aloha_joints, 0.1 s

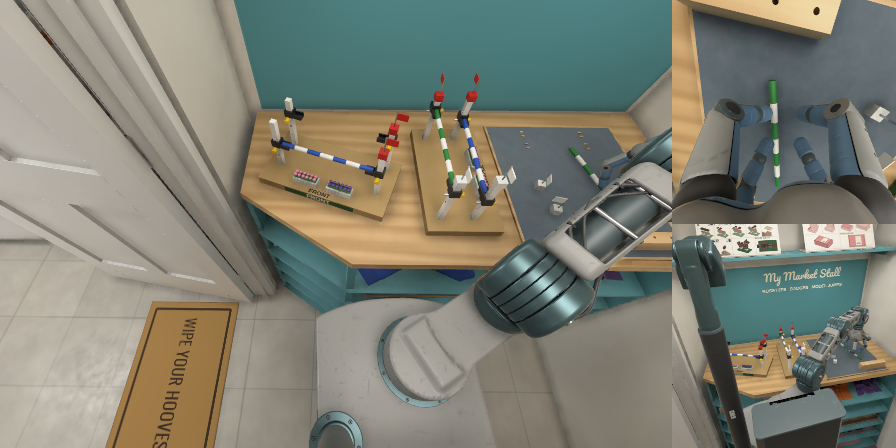R joints 63 -6 56 46 -1 78 -108, 427 -588 64, 1 -1 -100, 61 79 0, 48, tips 0 -34 158, 33 0 157, 0 34 157, -34 0 158. Torso joints 578. Base. Camera 7 159 673, 50 -3 -87, -5 -100 0
[1.093, -0.100, 0.970, 0.802, -0.020, 1.358, -1.889, 0.30, 0.000, -0.034, 0.158, 0.033, 0.000, 0.157, 0.000, 0.034, 0.157, -0.034, 0.000, 0.158, 0.578, 0.000, 0.000, 0.000]

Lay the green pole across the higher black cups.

[1.089, -0.078, 1.049, 0.686, -0.013, 1.383, -1.933, 0.30, 0.000, -0.034, 0.158, 0.033, 0.000, 0.157, 0.000, 0.033, 0.158, -0.033, 0.000, 0.158, 0.578, 0.000, 0.000, 0.000]
